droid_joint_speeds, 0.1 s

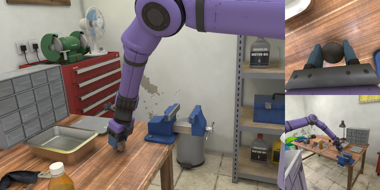R joints 47 75 -28 74 71 25 124, 594 -778 49, 19 -32 -93, -85 -53 1, 48. Camera 768 60 480, -31 -90 -29, -93 35 -8

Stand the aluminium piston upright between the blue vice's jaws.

[0.00, -0.31, -0.05, 0.25, -0.09, 0.10, -0.08, 0.59]
